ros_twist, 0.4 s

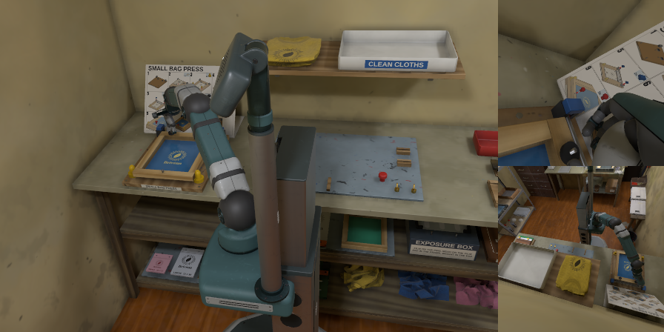R 508 -597 68, 1 -2 -100, 59 -81 2, 21, tips 16 22 106, 17 72 108, 6 44 73. Base. Camera -236 923 1004, 22 -79 -57, -97 -22 -7

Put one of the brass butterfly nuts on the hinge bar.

twist: {linear: {x: -0.120, y: 0.110, z: 0.085}, angular: {x: -0.28, y: -0.12, z: 0.02}}
gripper: {position: 0.021}
thumb: {thumb_x: 0.000, thumb_y: 0.000, thumb_z: 0.000}
index: {index_x: 0.000, index_y: 0.000, index_z: 0.000}
middle: {middle_x: 0.000, middle_y: 0.000, middle_z: 0.000}
cmd_vel: {linear: {x: 0.000, y: 0.000}, angular: {z: 0.000}}
